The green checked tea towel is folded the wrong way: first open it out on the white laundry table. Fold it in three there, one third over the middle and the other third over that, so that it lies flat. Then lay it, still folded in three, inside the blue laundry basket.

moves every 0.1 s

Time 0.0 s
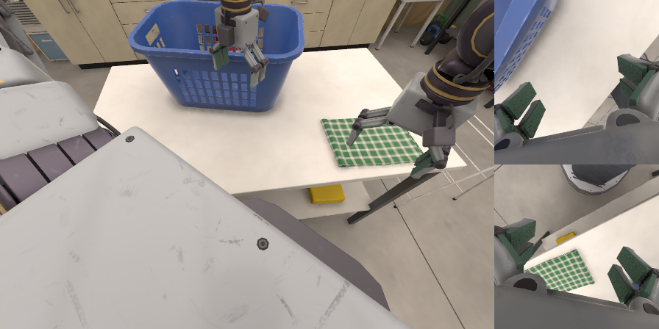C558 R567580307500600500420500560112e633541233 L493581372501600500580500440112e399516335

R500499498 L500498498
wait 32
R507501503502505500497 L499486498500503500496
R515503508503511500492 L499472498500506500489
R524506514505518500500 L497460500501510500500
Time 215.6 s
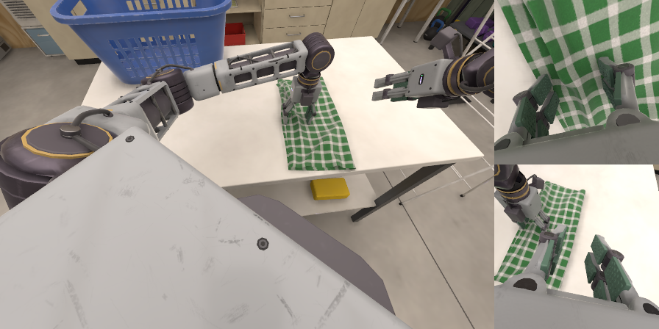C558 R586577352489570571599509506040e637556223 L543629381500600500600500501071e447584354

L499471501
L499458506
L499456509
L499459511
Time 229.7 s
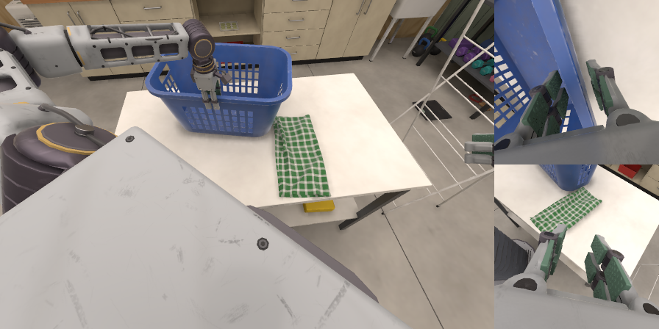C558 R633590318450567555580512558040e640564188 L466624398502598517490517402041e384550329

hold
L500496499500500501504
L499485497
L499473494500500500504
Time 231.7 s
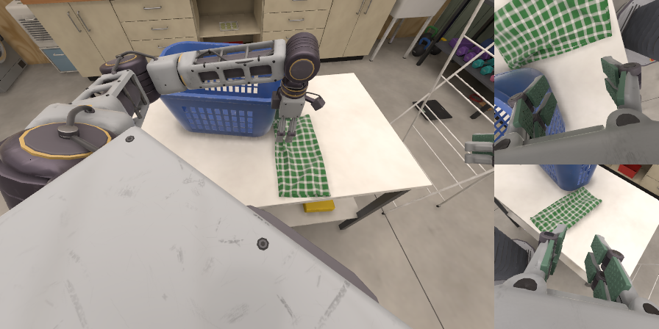C558 R633590318450567555580512558040e640564188 L529618355500600508498508400079e427575353

L531537476
L529541478499499500500
L527543479
L526543480
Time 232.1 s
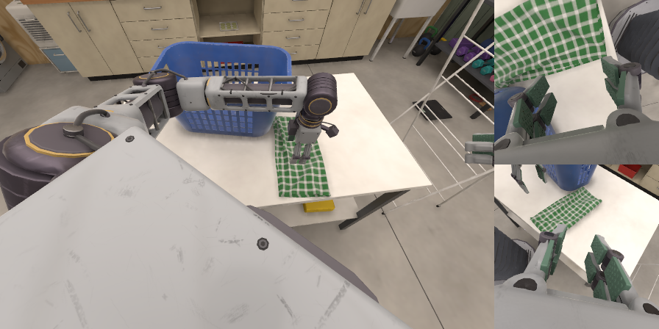C558 R633590318450567555580512558040e640564188 L542635347499600507499507400079e440585353

L526543479500499499500
L526542480
L525540481
L523538483499500499500
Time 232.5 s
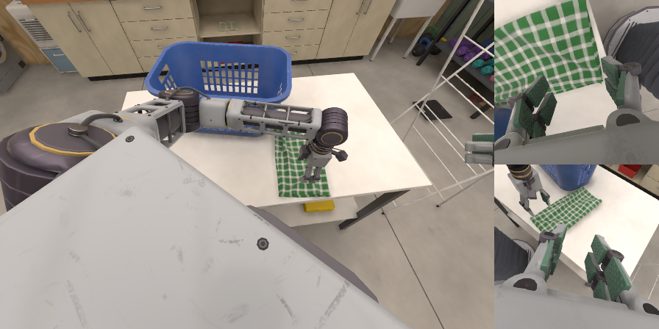C558 R633590318450567555580512558040e640564188 L552651340499600507500507400080e452594349

L517530487
L511520491e514506494
L505509496
hold
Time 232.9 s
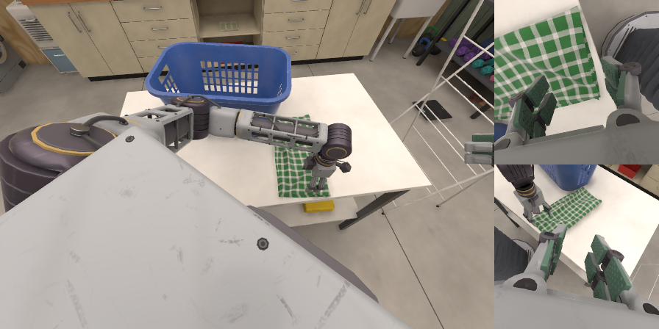C558 R633590318450567555580512558040e640564188 L558661335499600506501506400079e458598346

hold
L498499500
hold
hold
L498499501
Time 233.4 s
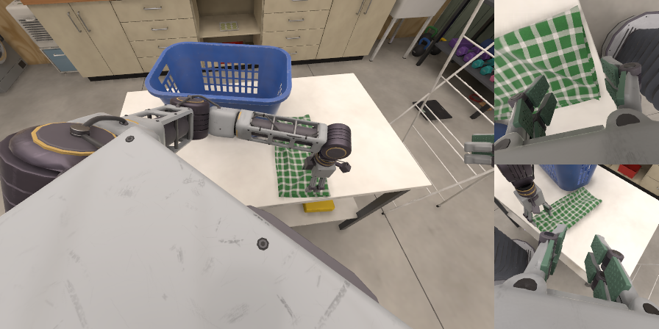C558 R633591318450567555580512558040e640564188 L558661335499600506500506400080e458598346

L498500501
L498500501
hold
hold
L498511499500499499500
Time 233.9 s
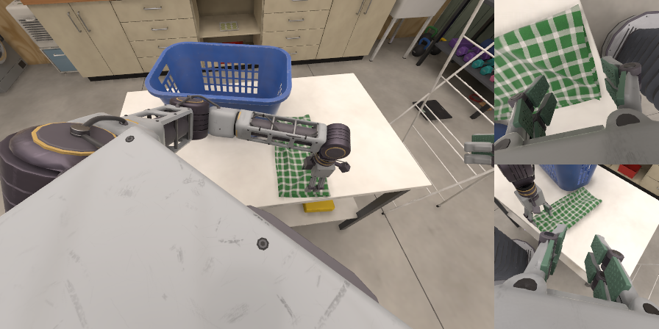C558 R633590318450567555580512558040e640564188 L558662336499600506500506400080e458598346

L498524498
L497533497
L497534497
L497531498500499499500
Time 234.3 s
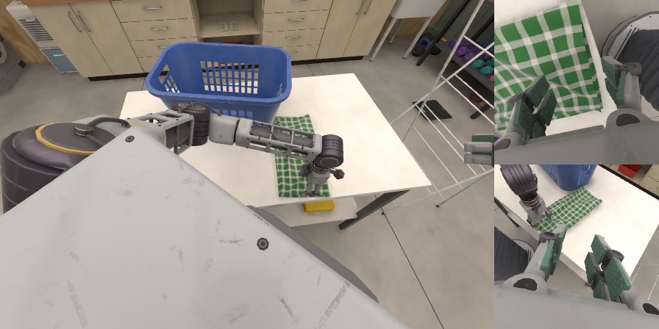C558 R633590318450567555580512558040e640564188 L557674335500600506501506400079e458602343

L497526498
L498514499
hold
hold
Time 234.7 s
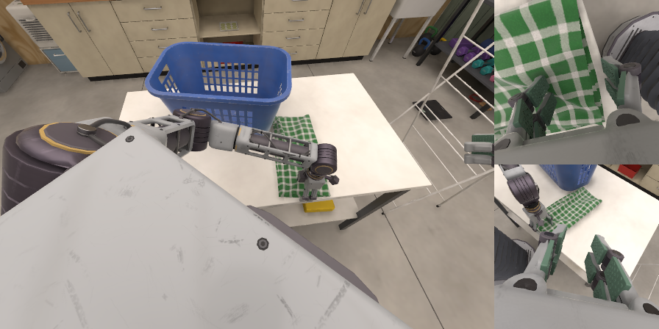C558 R633590318450567555580512558040e640564188 L557681335500600506502505400079e458604341

hold
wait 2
L499500500
L499502500
L499504500
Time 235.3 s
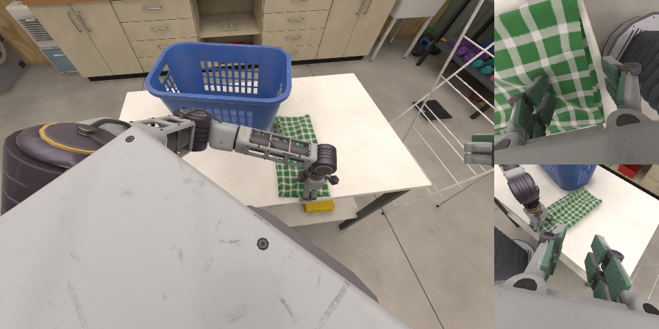C558 R633590318450567555580512558040e640564188 L557682335500600506502506400079e458605341

L499504500
L498504500
L498504499
L498505499
